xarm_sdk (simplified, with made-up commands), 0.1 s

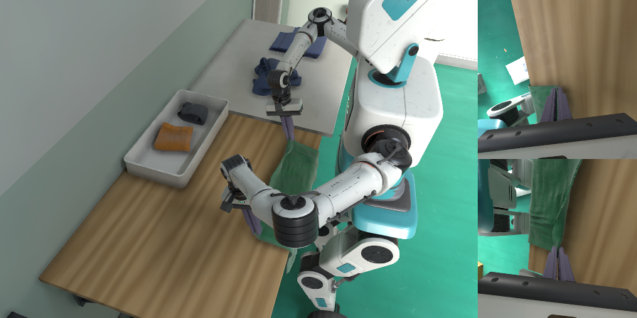R 309 -175 830, -30 1 -96, 95 -6 -30, 4. L 337 283 830, -30 2 -95, 95 -6 -30, 4. Base. Camera 242 941 1788, 17 -69 -70, -96 -26 3
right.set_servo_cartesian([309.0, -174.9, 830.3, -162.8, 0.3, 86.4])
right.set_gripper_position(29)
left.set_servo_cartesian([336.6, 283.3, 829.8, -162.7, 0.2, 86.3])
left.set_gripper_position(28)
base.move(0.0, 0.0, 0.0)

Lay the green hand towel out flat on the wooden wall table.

right.set_servo_cartesian([360.1, -177.4, 823.4, -170.5, 0.0, 86.4])
right.set_gripper_position(0)
left.set_servo_cartesian([388.2, 281.0, 822.7, -170.4, -0.1, 86.3])
left.set_gripper_position(0)
